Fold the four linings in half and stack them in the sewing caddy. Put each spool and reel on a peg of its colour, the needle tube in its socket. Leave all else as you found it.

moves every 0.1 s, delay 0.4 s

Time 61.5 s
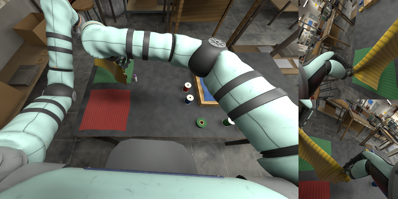C564 R470592338478598501564514575000t514538603i518546607m502540605e538550304 L434592374477597501436486425000t514461602i519455606m504465603e420585298

hold
hold
hold
R501498498
hold
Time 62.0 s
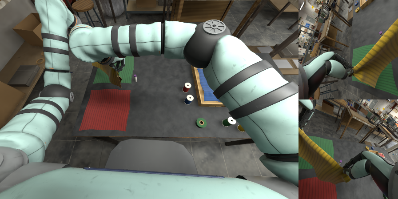C564 R465592336476597502567515572000t514538603i518546607m502540605e532539302 L431592373475597502433484428000t514461602i519455606m504464603e418585297

L502497498
R502498498
hold
hold
L501498498
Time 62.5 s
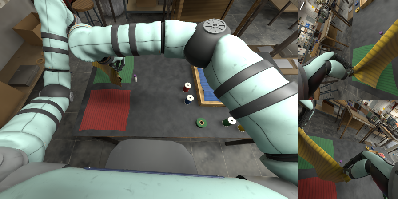C564 R464592335476597501567516573000t514538603i518546607m502540605e532539302 L431592373475597502433484428000t514461602i519455606m504464603e418585297

hold
hold
hold
B500500499
B501498492
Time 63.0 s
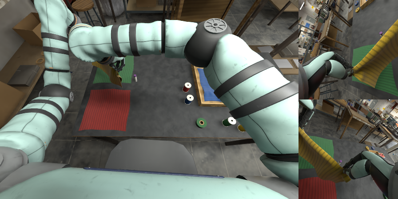C564 R465592335476597501567516573000t514538603i518546607m502540605e532539302 L431592373475597502433484428000t514461602i519455606m504464603e418585297

B502495480
B502493468
B503491458
B504488449
B504486440
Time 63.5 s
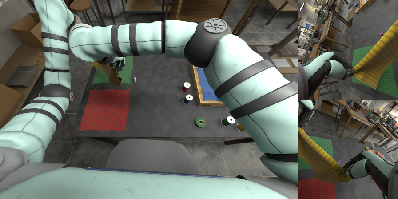C564 R465592335476597501567515573000t514538603i518546607m502540605e532539303 L431592373476597502433484428000t514461602i519455606m504464603e418585297

B504485433
B505484428
B505483425
B505483424
B505483424
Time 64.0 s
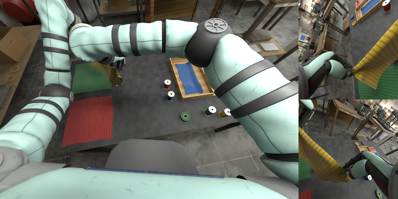C564 R465592335476597501567516573000t514538603i518546607m502539605e530539303 L431592373475597502433484428000t514461602i519455606m504465603e416585294

B505483426
B505484431
B505486436
B504488444
B503490453
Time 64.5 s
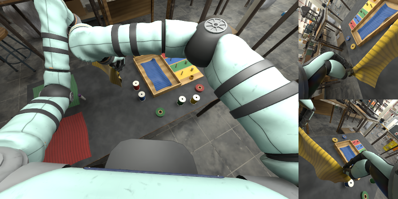C564 R465592335476597501567516573000t514538603i518547607m502539605e532539302 L431592372475597502433484428000t514461602i519455606m504464603e418585297

B503492463
B502494474
B501496486
hold
hold
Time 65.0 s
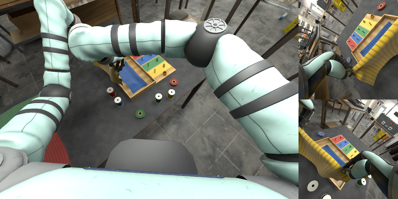C564 R464592335476597501567516573000t514538603i518547607m502539605e530539302 L431592372475597502433484428000t514461602i519455606m504464603e416585295

hold
hold
hold
hold
hold
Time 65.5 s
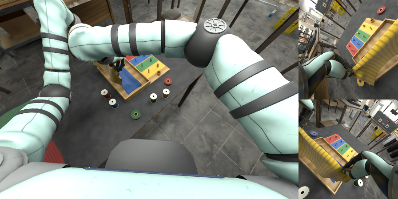C564 R464592335476597501567516573000t514538603i518547607m502539605e532539302 L431592373475597502433484428000t514461602i519455606m504465603e418585297

hold
hold
hold
hold
hold
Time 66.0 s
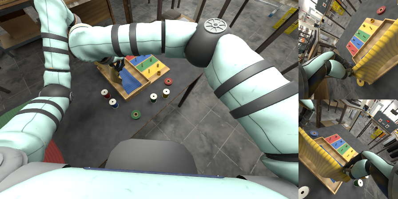C564 R465592335476597501567516573000t514538603i518547607m502539605e532539302 L431592373475597502433484428000t514461602i519455606m504465603e418585297

hold
hold
hold
hold
hold
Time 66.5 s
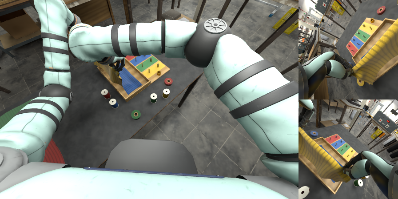C564 R465592335476597501567516573000t514538603i518547607m502539605e532539302 L431592373475597502433484428000t514461602i519455606m504465603e418585297

hold
hold
R502503499500501500500 L503503500
R503509500 L504508500500501500500
R502514499500501501500e499507500 L502512499
R500516497 L500516497
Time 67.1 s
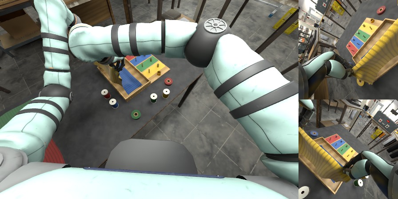C564 R465592335476597501567516573000t514538603i518547607m502539605e532539302 L431592373475597502433484428000t514461602i519455606m504465603e418585297

R498518496 L498519496
R497520495 L497519496
R498519496 L498519495
R498517496e494508497 L498517496
R499514497e494504497 L499514497
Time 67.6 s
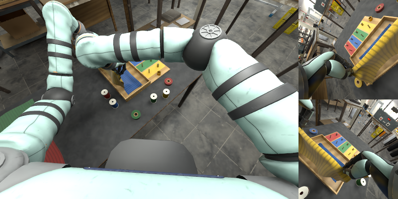C564 R465598335475597501568516572000t514538603i518547607m502539605e532542302 L431598373475597502432484428000t514461602i519455606m504465603e418588295

R500511498e496503498 L500511498t503473483
R502509499 L502509499
R505507501 L504507501
R507505504 L506505504
R509505506 L508504506
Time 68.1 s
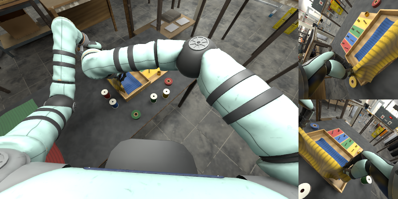C564 R463609334476597501568516572000t514538603i518547607m502539605e529547301 L430609371476597502432484428000t514461602i519455606m504465603e418594290

R511505507 L511505507
R512506508 L512506508
R512507509 L512507509
R512508509 L512507509
R513509509 L512508509
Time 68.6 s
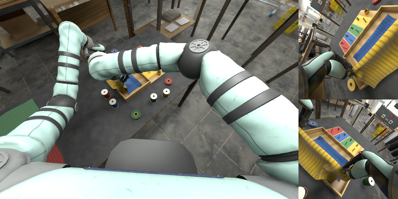C564 R466614336475597501568516572000t514538603i518547607m502539605e530549301 L433614374476597502432484428000t514461602i519455606m504465603e419594291

R513508509 L512508508
R511507507e506512500 L511507507
R508505505 L508505505
R505502502 L504501502
hold
